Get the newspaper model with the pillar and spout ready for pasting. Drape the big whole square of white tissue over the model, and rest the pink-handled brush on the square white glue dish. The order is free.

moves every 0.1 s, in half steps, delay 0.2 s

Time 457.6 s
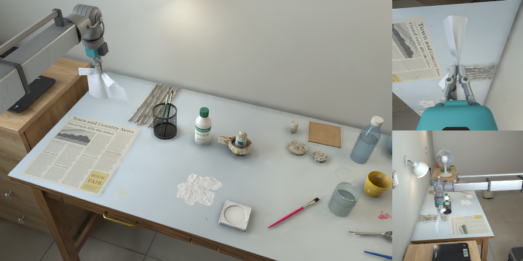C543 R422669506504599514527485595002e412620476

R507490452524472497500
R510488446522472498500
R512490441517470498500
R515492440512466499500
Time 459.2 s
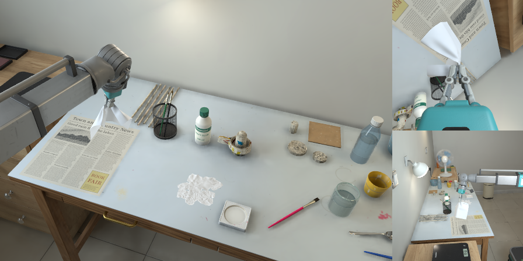C543 R441665455474592529439461569002e441620420

R549500453498464499500
R548500455500464500500
R550498456500464500500
R552500460500464500500
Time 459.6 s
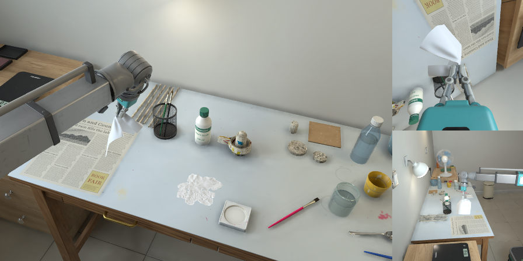C543 R453665443466592520421461546002e453620415

R553500462498464499500
R556500466498464499500
R557500469500464500500
R558500471500464500500
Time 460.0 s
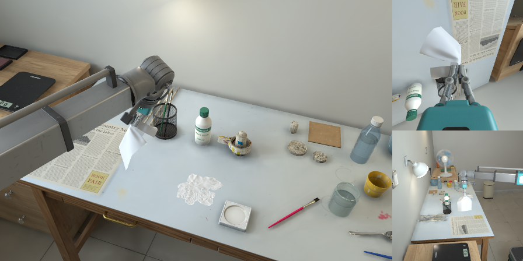C543 R463665435463592511412461526002e466620413

R558500476500464500500
R559500477500464500500
R559500481498462499500
R559500486499462497500
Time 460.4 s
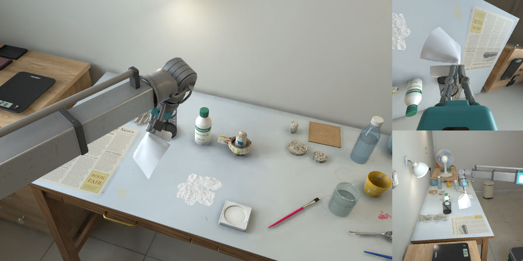C543 R478665428461592499408461497002e479621413

R562500489501464498500
R563498492500464500500
R563498496500464500500
R563500501500464500500
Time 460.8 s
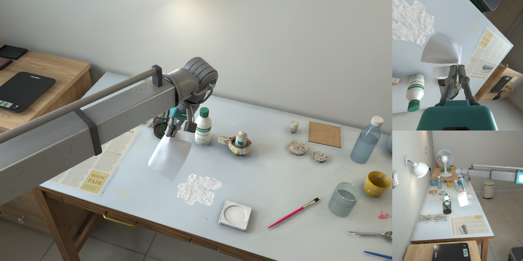C543 R492665426463592488412461471002e491620416

R563500505500464500500
R562500510500464500500
R563500513498464499500
R561500516498464499500
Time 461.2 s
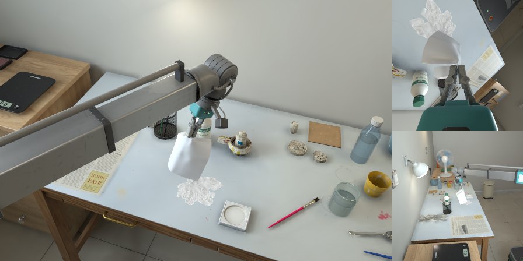C543 R506665427468592478424461448002e503620422

R561500522500464500500
R562500528500464500500
R561500534500464500500
R558500537500464500500
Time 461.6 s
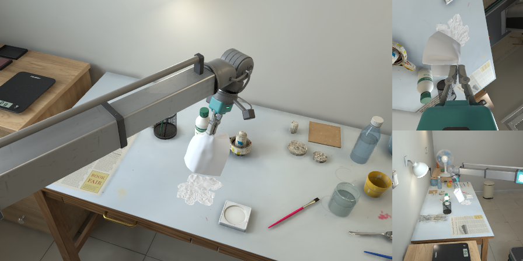C543 R518665431474592471438461432002e513620431

R547500531501470498500
R534500522501478498500
R517500511
R505500503500498500500
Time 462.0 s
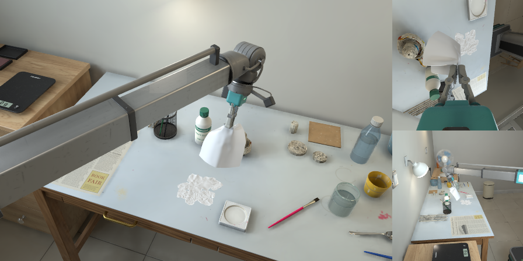C543 R530665438483592465458461418002e520620440

hold
hold
hold
R500500500
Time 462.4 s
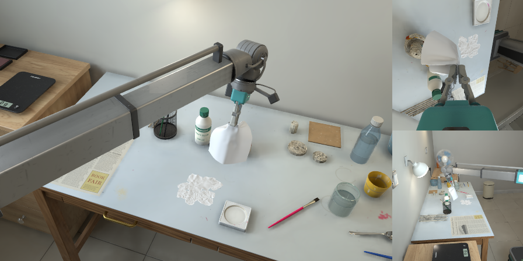C543 R531665439483592465459461417002e521620440

hold
hold
hold
hold
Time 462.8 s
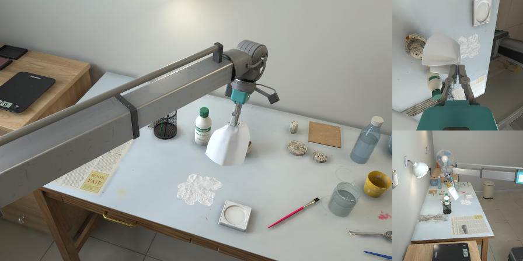C543 R531665439483592465459461417002e521620440

R500506500e500508500
R500522500e500522500
R500538500e500536500
R500546500e498544499
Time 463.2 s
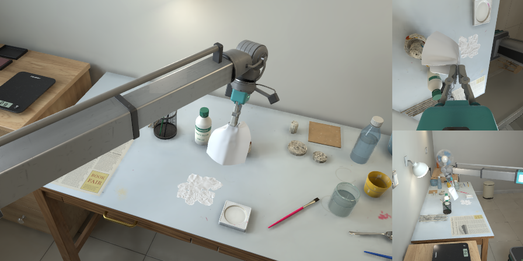C543 R531666439483592465459461417002e521622440

R500546500e498544499
R500540500e500540500
R500524500e500526500
hold
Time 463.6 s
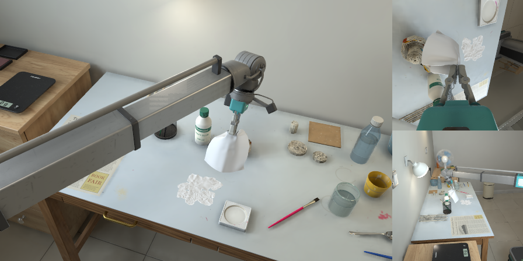C543 R531676439483592465459461417002e521632440

hold
hold
hold
R506504514505500498500
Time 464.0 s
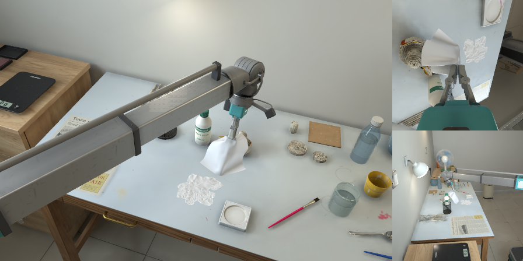C543 R531678439483592465459461417002e521633440

R514508530512500495500
R523512546516498490500
R529512558521498490500
R529510565523500490500
